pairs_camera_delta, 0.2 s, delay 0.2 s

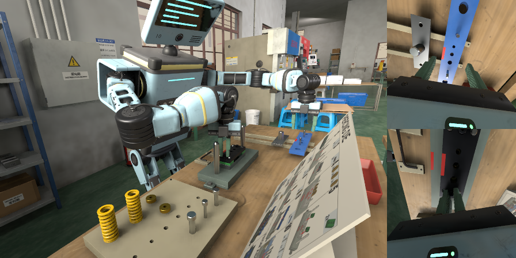R 115 88 716, 5 96 28, 97 3 -26, 12. L 513 -6 909, 6 96 28, 81 12 -58, 72. Base. Camera 377, -6 -96 -28

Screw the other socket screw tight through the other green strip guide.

R: position x=+0 y=-2 z=-2 rotation rx=+1.0 ry=+22.0 rz=+6.4 grip=-12 | L: position x=+0 y=+0 z=+0 | base forward=+0 left=+0 turn_left=+0.0
